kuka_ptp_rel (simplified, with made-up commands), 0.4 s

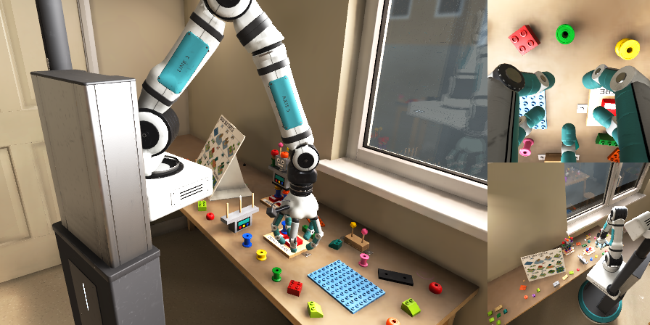R joints 50 27 131 0 22 -72, 307 -289 99, 0 0 -100, 93 38 0, 61, tips 0 -38 146, 36 -12 146, 23 31 146, -23 31 146, -36 -12 146. Torso joints 686. Base. Camera -378 -687 619, 71 62 -35, 66 -75 1

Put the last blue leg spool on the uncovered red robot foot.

PTP_REL {A1 -0.22, A2 -0.28, A3 0.35, A4 -0.21, A5 -0.18, A6 0.41}
GRIP(61.3)
SET_base({forward -1.0, left 23.8, turn_left -0.01})
